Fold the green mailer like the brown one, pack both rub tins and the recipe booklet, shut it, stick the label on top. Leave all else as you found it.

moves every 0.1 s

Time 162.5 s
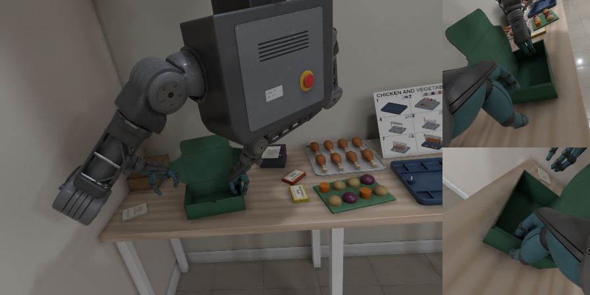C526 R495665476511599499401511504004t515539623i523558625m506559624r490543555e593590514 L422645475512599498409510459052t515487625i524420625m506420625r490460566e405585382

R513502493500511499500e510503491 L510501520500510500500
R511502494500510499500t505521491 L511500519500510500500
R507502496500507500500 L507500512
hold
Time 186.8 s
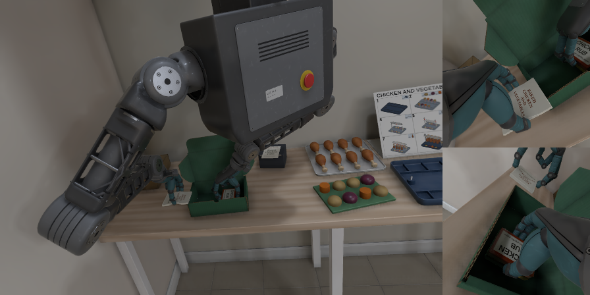C526 R480665475500600500401500513060t515509624i524585625m506585626r490543556e584595512 L432649466500600499488499401068t516494624i523411625m506411625r490460562e415582355

Rm500509500r500498506
Rt500495500i500503500m500504500r500497507
Rr500498506
Rt500502500r500500504
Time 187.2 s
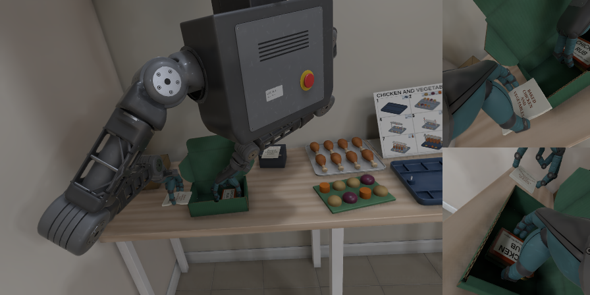C526 R480665475500600500401500513073t515502624i524590626m506591626r490540564e584595512 L432649466500600499488499401068t515494624i523411625m506411625r490460562e415582355

hold
R500493500501500502500r500500502
R501481500501500505500
R503472498501500510500
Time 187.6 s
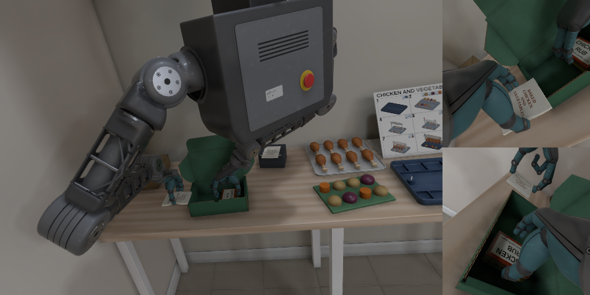C526 R480660475495600501401495513072t515503624i524590626m506591626r490540566e585594512 L432649466500600499488499401068t515494624i523411625m506411625r490460562e415582355

R504469498501500516500
R513474495502500516500
R530481492501500512500
R543489489501500507500e547481492 L509500504
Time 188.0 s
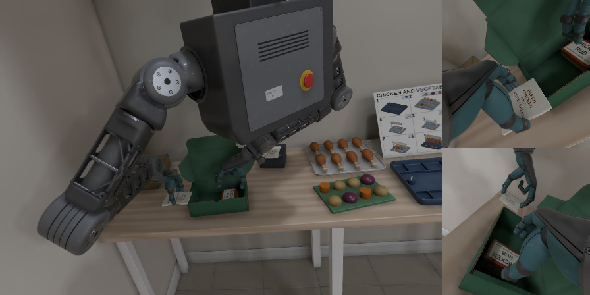C526 R487650472476597503404476513072t515503624i524590626m506591626r490540566e599591509 L432649466500600499488499401068t515494624i523411625m506411625r490460562e415582355

R551496488e546476493 L525500512
R553499489500501502500e544474491 L537500519
R552498491498504501500e542472490 L541501521
R543496494497508502500e534475489 L540501520
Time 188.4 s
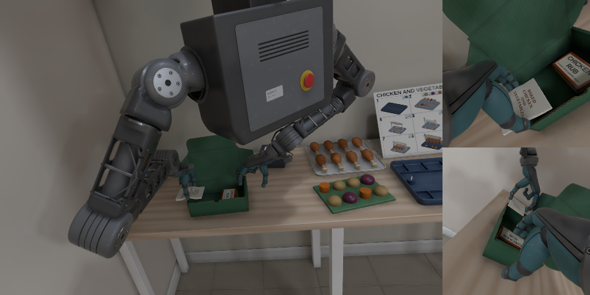C526 R508649468474597503405474516072t515503624i524590626m506591626r490540566e618580505 L447650473500600499488499401067t515494624i523411625m506411625r490460562e422592360

R528493499496513503500 L540500520
R515492503495517505500 L531500516500499500500
R509492505494518505500 L516500508
R506492506494518504500
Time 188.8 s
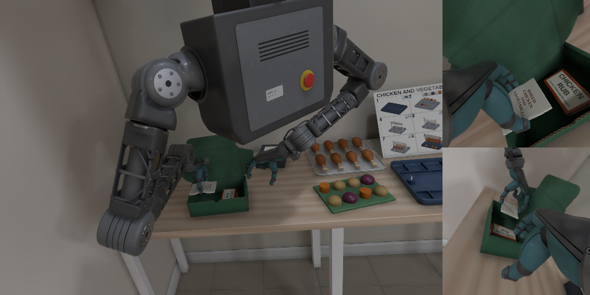C526 R514646469468595502413470540072t515503624i524590626m506591626r490540566e625575500 L457650478500600499488499401067t515494624i523411625m506411625r490460562e431600367

R503492506495518504500
R502492507495518505500 L500500500
R502492506495518505500
R502492507494518504500
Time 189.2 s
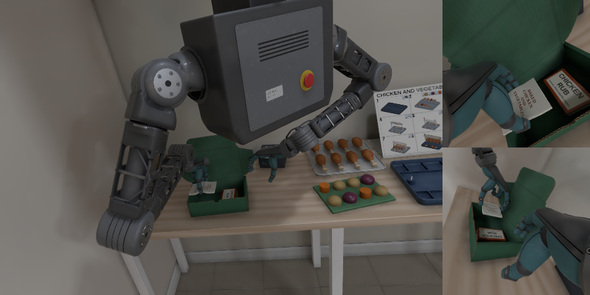C526 R515642471463593504428469562072t515503624i524590626m506591626r490540566e627575496 L457650478500600499488499401067t515494624i523411625m506411625r490460562e431600366

R501492507494518504500
R501492507495518504500
R501492506495518504500
R501492506495518505500e498509490
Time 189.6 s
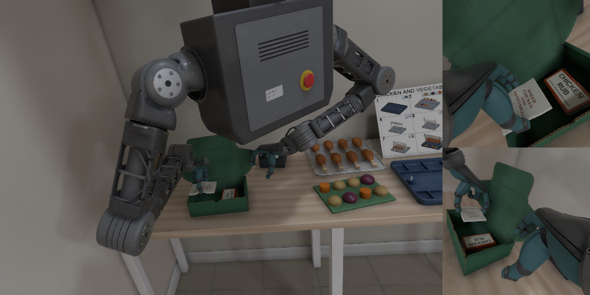C526 R516639474458591507449471581072t515503624i524590626m506591626r490540566e628578491 L457650478500600499488499401067t515494624i523411625m506411625r490460562e431600366

R501492506494518505500
R501493505496514503500
R500496503498508501500
hold
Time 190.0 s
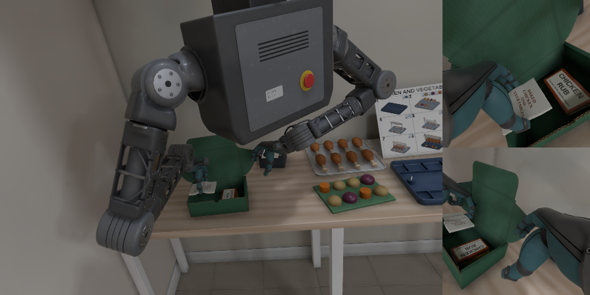C526 R516636476456589509464473590072t515503624i524590626m506591626r490540566e627581488 L457650478500600499488499401067t515494624i523411625m506411625r490460562e431600366

hold
hold
R504499511500502507500t500505500i500490500m500490500 L501515501
R509497522499503514500 L503529502500501500500
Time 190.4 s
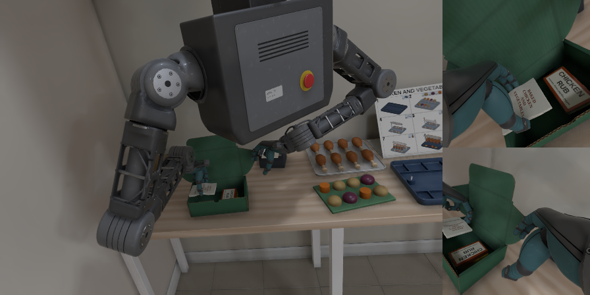C526 R516636479451586510468471590064t515506624i524584626m506585626r490540566e627580489 L457653478500600499488499401068t515494624i523411625m506411625r490460562e432600367

R513496529498504517500t500505500i500496500m500495500 L504537503
R512497529498504517500t500505500i500498500m500497500 L502535503t500496500i500502500m500503500
R507500536499504514500 L500531501t500497500i500502500m500503500
R505503543499503510500t500501500i500499500 L500525501t500499500i501503500r500500504
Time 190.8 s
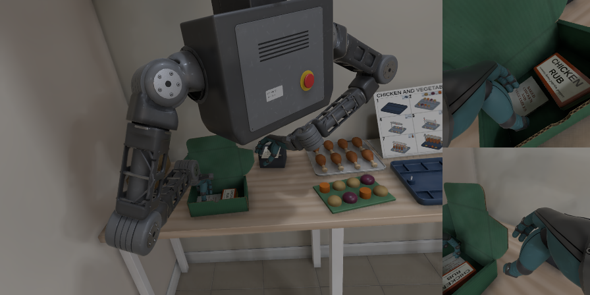C526 R520635492434574512479467592054t515511624i524581626m506581626r490540566e631569496 L458667479500600499487499401060t515490624i523414625m506415625r490460563e435602368

R502502532t500507500i500496500m500496499r500500499 L500514501
Rt500501500i500499500m500499500r501500500
Rt500501500m500501500
L500501499
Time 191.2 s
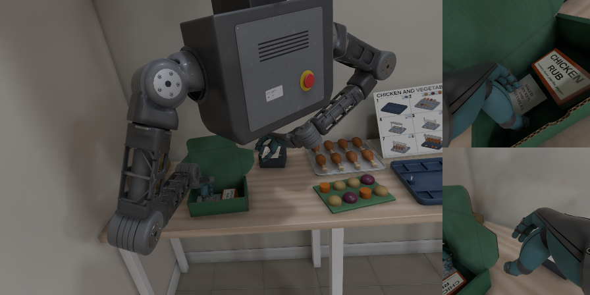C526 R521635498432573512481467592051t515513624i524579626m506580625r491540566e632566499 L458669479500600500488500401059t515490624i524415625m506415625r490460566e435603369

R500500500i500501500
R500500500r499500500 L500500500500500500500
R499502514 L500502499504500500500m500500501
R497505532501500501500 L499505499510500499500i499500500
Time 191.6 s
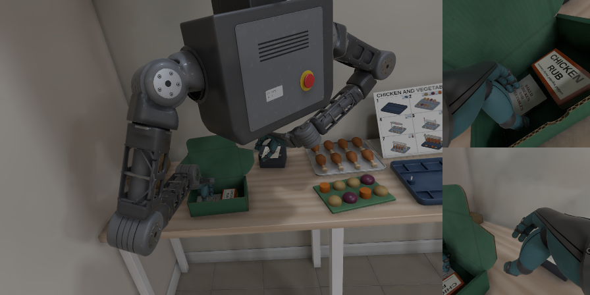C526 R520636502432572512481466592052t515513624i524580626m506580625r490540566e632566500 L458669480500600504488504401059t515490624i524416625m506416625r490460566e436602368

R484508534 L499508499510501499500
R467509520 L499511498
R467507507 L499510498501500500500
R484503502 Li501500500
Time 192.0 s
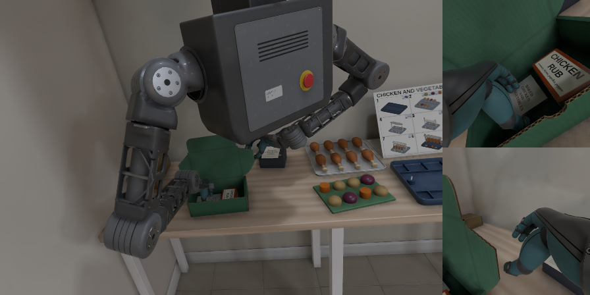C526 R510639510431572513481466592052t515513624i524580626m506580625r490540566e627573500 L458670480502599511487511401060t516491624i523416625m507416625r490460566e436601365

Lm499498501
Lt498500501
hold
Lt498499501
hold
R501500499
hold
Lm500497501
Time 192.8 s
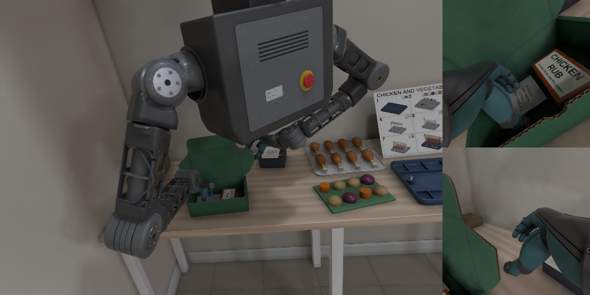C526 R510639510432572513481466592052t515513624i524580626m506580625r490540566e627573500 L458670480502599510487511401059t516491624i524416625m506416625r490460566e436601365

hold
Lt498500501
R500500497
R499500490 Lt497500500
R497500482 Lm501497500
R497500478
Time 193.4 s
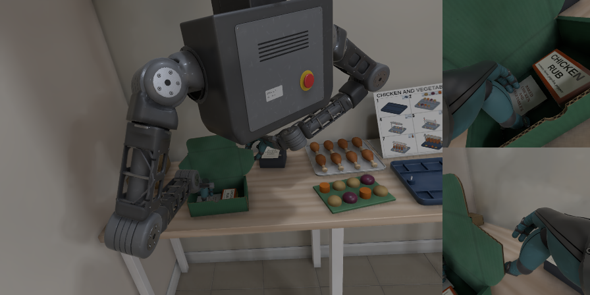C526 R510639506432572513481466592052t515513624i524580626m506580625r490540566e626575498 L458670480502599510487510401060t516491625i524416625m506416625r490460566e436601365

R498500478 Lm501497501
R497501478
R495502479
R492503480 Lm500498501
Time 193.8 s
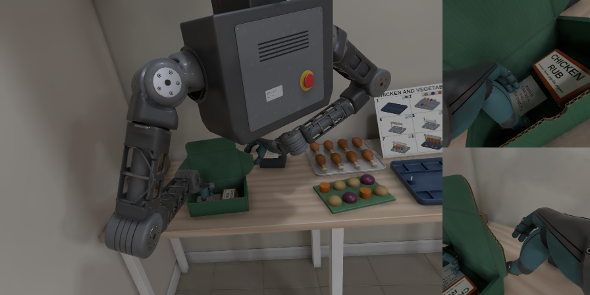C526 R508639498432572513481465592049t513516624i524580626m506580625r490540566e625579494 L458670480502599510488511401060t516491624i524416625m507415625r490460566e436601365

R489502481t502497500e491515491
R486500483t502496500 Lt496499500
R483498487t503495501
R480496492t504495501
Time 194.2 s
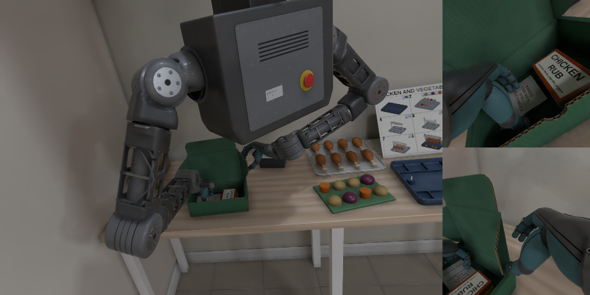C526 R503639491432572513481465592050t513515624i524580626m506580625r490540566e622585490 L458670480502599511488511401060t515491624i524416625m506415625r490460566e436601365

R479494498t505495501
R479493502t505496500
R486494503
R504494502t504500500
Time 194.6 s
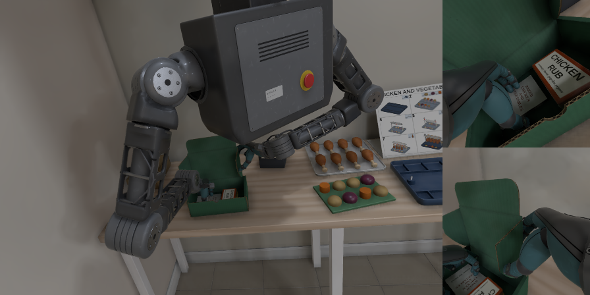C526 R495637492432572513481466592056t515509625i524580626m506580625r490540566e617590489 L458670480502599511488511401060t515491624i524416625m506415625r490460566e436601365

R524492503t503502500
R537486511 Lm500499501
R535483518t501503500
R521488514t500503500
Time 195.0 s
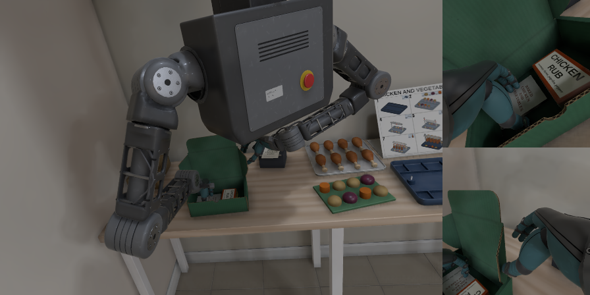C526 R507632495432572513481466592054t518511625i524580626m506580625r490540566e626578494 L458670480502599511488511401060t515491624i524416625m506415625r490460566e436601365

Rt498502500
hold
Lt496498501
Rt499500500
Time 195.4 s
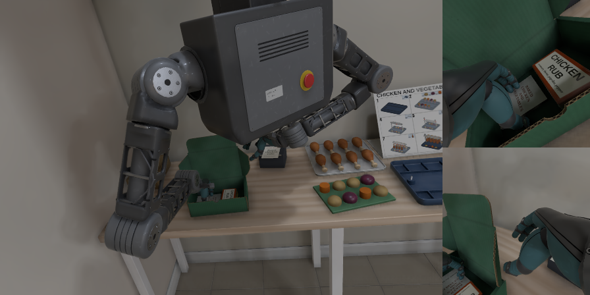C526 R508631496432572513481466592052t516513625i524580626m506580625r490540566e627576495 L458670480502599511488511401060t515491624i524416625m506415625r490460566e436601365

Lt496498500
hold
R500501500
hold
Lm500499500
